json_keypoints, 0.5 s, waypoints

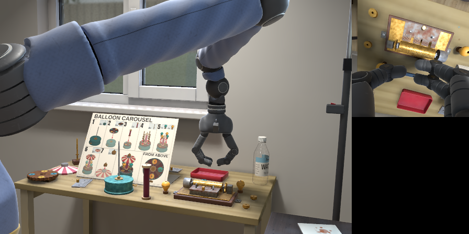R 836 -350 104, 1 1 -100, -28 96 1, 14, tips 0 -19 159, 15 17 161, -15 18 160. Camera -419 -803 446, 89 43 -14, 43 -90 2
{"arm": {"points": [834.6, -351.4, 223.8, 840.8, -366.5, 103.8, 831.3, -334.2, 103.9], "thumb": [0.0, -18.7, 159.2], "index": [15.2, 17.5, 160.5], "middle": [-15.2, 17.5, 160.4]}}

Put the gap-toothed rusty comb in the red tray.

{"arm": {"points": [776.8, -342.4, 224.0, 795.8, -353.2, 104.8, 767.7, -335.4, 103.4], "thumb": [0.0, -19.4, 159.3], "index": [15.2, 16.7, 160.4], "middle": [-15.2, 16.8, 160.3]}}
